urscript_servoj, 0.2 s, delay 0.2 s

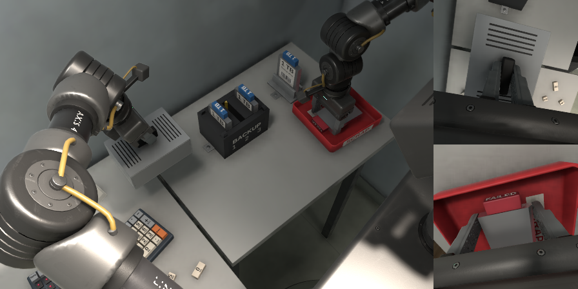R joints 104 52 -124 127 -67 -7 85, 399 -346 19, 0 0 -100, 97 -25 0, 76. L joints 124 14 -127 86 -41 43 75, 582 79 232, -5 -33 -94, -99 15 0, 15. Torso joints 672. Camera 102 324 968, 40 -37 -84, -72 -69 -5
servoj([1.8069, 0.9122, -2.1565, 2.2186, -1.1678, -0.1174, 1.4907]) # right
rq_move(80) # right
servoj([2.1646, 0.2434, -2.2216, 1.4923, -0.7190, 0.7472, 1.3032]) # left
rq_move(220) # left
set_torso([0.672])

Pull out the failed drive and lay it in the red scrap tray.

servoj([1.8056, 0.9129, -2.1563, 2.2163, -1.1670, -0.1173, 1.4881]) # right
rq_move(45) # right
rq_move(255) # left
